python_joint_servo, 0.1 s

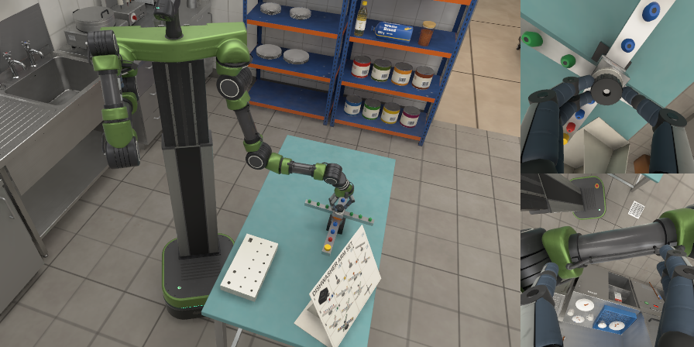R joints -4 81 129 -3 111 2, 253 -201 1658, 0 0 -100, 100 0 0, 126, tips 0 -75 146, 12 74 147, -12 74 147. L joints 62 12 84 -19 -60 -150, 297 699 997, -1 0 -100, 4 100 0, 34, tips 0 26 145, 12 -25 147, -12 -25 147. Torso joints 844. Base. Camera 1565 56 2451, -72 14 -68, 16 99 3
right.servo_j([-0.074, 1.414, 2.243, -0.050, 1.929, 0.039])
right.gripper.move(0.126)
right.move_thumb(0.000, -0.075, 0.146)
right.move_index(0.012, 0.074, 0.147)
right.move_middle(-0.012, 0.074, 0.147)
left.servo_j([1.085, 0.207, 1.460, -0.337, -1.045, -2.620])
left.gripper.move(0.034)
left.move_thumb(0.000, 0.026, 0.145)
left.move_index(0.012, -0.025, 0.147)
left.move_middle(-0.012, -0.025, 0.147)
torso.move(0.844)
base.move(0.000, 0.000, 0.000)

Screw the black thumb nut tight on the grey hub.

right.servo_j([-0.076, 1.414, 2.243, -0.052, 1.930, 0.040])
left.servo_j([1.076, 0.210, 1.456, -0.398, -1.074, -2.503])
left.gripper.move(0.040)
left.move_thumb(0.000, 0.029, 0.145)
left.move_index(0.012, -0.029, 0.147)
left.move_middle(-0.012, -0.029, 0.147)
